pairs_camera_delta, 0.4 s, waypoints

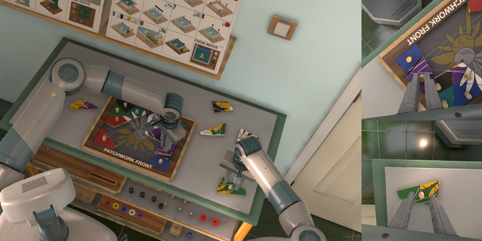R 187 230 1547, -10 54 84, -89 -43 17, 36. L -55 95 1588, -10 55 83, -64 -68 36, 12. Base. Camera 1451, 10 -55 -83

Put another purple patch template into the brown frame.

R: position x=-2 y=+9 z=+12 | L: position x=-5 y=+11 z=+20 rotation rx=-0.5 ry=+0.2 rz=+0.4 grip=-12 | base forward=+0 left=+0 turn_left=+0.0
